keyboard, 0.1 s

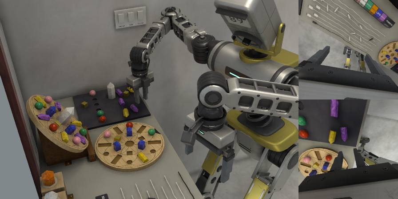R -61 830 1238, 0 100 0, 76 0 65, 33. L 118 598 608, 0 100 0, -60 0 80, 110. Base. Camera 1728, -2 56 83, 100 3 0

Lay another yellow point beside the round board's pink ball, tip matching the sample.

R> a6 w23 e1
